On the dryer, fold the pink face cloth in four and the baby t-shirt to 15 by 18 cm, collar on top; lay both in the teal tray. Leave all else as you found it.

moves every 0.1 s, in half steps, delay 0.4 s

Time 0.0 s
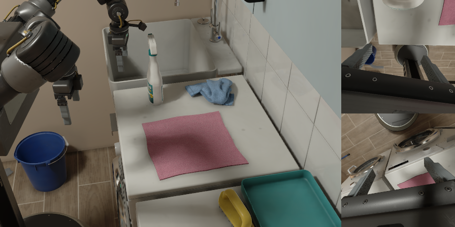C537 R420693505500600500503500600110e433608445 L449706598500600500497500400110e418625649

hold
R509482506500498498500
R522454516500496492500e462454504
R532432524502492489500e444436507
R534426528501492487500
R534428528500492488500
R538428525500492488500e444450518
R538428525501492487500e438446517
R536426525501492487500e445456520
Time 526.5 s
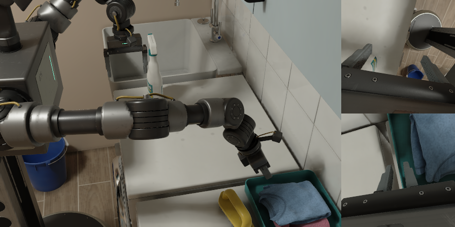C537 R568736479546588509518500402025e481656448 L458690552502599487402500482110e446610623

R485448487501498487508
R485452485504500489500
R484454483504500489507
R484454481503500487500
R483452479501502487508
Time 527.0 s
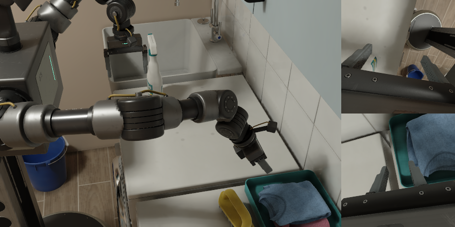C537 R565725476554584510518500402046e478647437 L458690552502599487402499482110e447610623

R483454479501502487500
R483454479501502487507
R483456477503502487500
R483454477503504487508e473474461
R481456475501504487500
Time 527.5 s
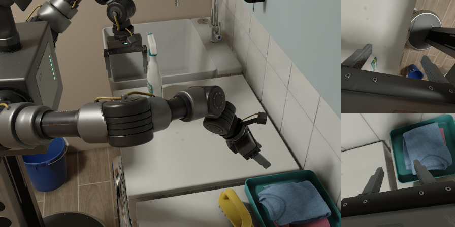C537 R561712472563577511517500402069e473640425 L458690552502599487402499482110e447610623

R483454475501502485507
R482458473501502487500
R482456473503502487508
R480458471503502487500
R479458470501504485508
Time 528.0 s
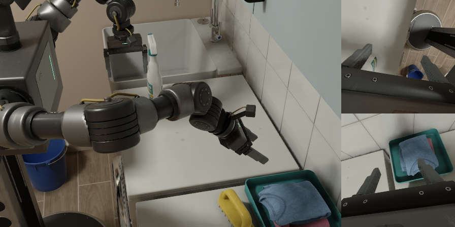C537 R556700466572568511515500401084e466634415 L458690552502599487402500482110e447610622

R481458469501504485500
R482460471501502487503
R485468475502502489500
R488476482502502491500
R494488491e488494492
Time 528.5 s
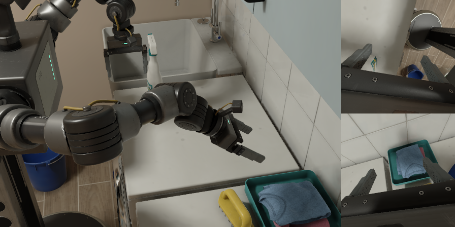C537 R551689459580559510513500401107e458632404 L458690552502599487402499482110e447610622

hold
hold
hold
hold
hold
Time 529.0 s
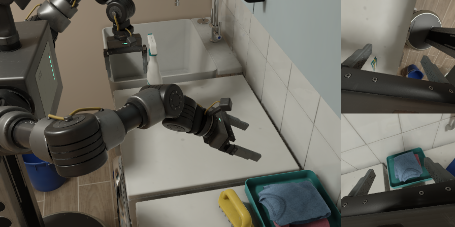C537 R547682453585552510511501401110e452631397 L458690552502599487402500482110e447610622

hold
hold
hold
hold
hold
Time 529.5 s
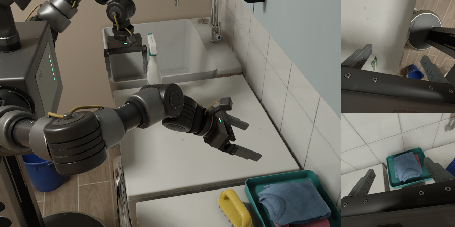C537 R548682453585552510511501401110e452631398 L458690552502599487402500482110e447610622

hold
hold
hold
hold
hold
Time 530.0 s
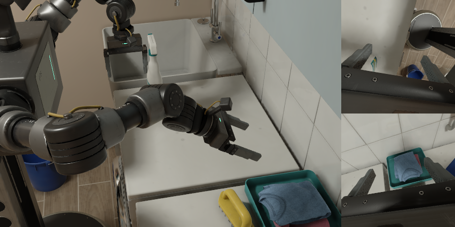C537 R548682453585552510511501401110e452631398 L458690552502599487402500482110e447610622

hold
hold
hold
hold
hold
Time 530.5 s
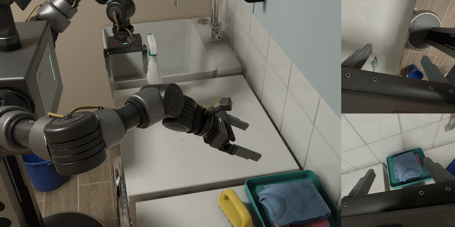C537 R548682453585552510511501401110e452631398 L458690552502599487402500482110e447610622

done
